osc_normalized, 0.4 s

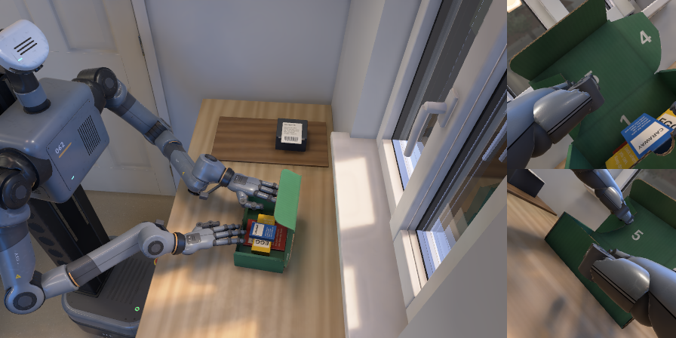R 533 -61 832, 36 19 -91, 79 46 41, 43, tips 60 91 67, 34 144 95, 6 156 97, -22 146 94. L 651 76 904, 53 -5 -85, -84 7 -53, 40, tips 60 -91 68, 33 -143 96, 6 -153 102, -22 -144 97. Base. Camera 800 -642 1896, -16 65 -74, 97 24 0

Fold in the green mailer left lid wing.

[0.000, 0.000, 0.000, 0.000, 0.000, 0.000, 0.45, 0.010, 0.001, 0.009, -0.001, -0.013, 0.014, 0.000, 0.006, 0.000, 0.001, -0.005, 0.006, 0.010, -0.001, -0.015, 0.000, 0.000, 0.000, 0.10, -0.005, 0.006, 0.000, 0.000, 0.000, 0.000, 0.000, -0.035, -0.043, 0.000, 0.000, 0.000, 0.000, 0.000, 0.000]
